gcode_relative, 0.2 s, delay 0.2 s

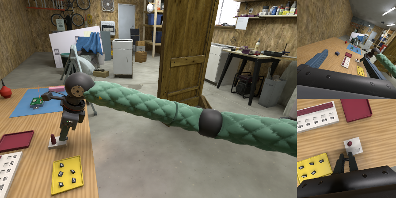R 795 451 56, 18 35 -92, 97 -22 10, 14. L 360 731 299, 100 2 -7, 3 -99 14, 110. Camera 209 459 443, 78 -48 -41, -51 -86 5

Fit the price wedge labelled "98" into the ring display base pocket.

T1 G91 G1 X10.4 Y3.5 Z-7.9 A-0.4 B-0.2 C0.3 S0.0
T2 G91 G1 X-0.4 Y-0.1 Z0.2
